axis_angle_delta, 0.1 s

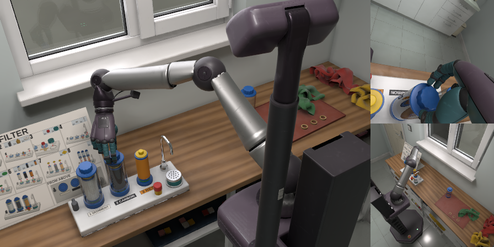R 472 357 1010, 0 -1 -100, -88 47 0, 47, tips 15 15 124, 24 77 125, 7 78 125, -10 40 66, -22 39 60. Base. Camera -507 595 1868, 70 -37 -61, -49 -87 -4

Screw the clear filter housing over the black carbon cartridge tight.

position: 0.0 0.1 -0.2; gripper: 4.0; thumb: 0.0 0.4 0.0; index: 0.0 -0.5 0.0; middle: 0.0 -0.5 0.0; ring: 0.0 0.0 -0.1; little: 0.0 0.1 -0.1
base: 0.0 0.0 0.0
